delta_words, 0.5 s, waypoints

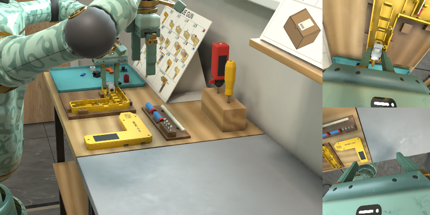R -37 355 1205, 0 100 1, 32 1 -95, 110. L -161 567 1677, 0 100 0, -95 0 -31, 30. Base. Camera 616, 1 36 93, 100 -2 0

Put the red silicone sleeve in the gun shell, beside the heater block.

R right 0 L up 10 tipaway 0 B500500500
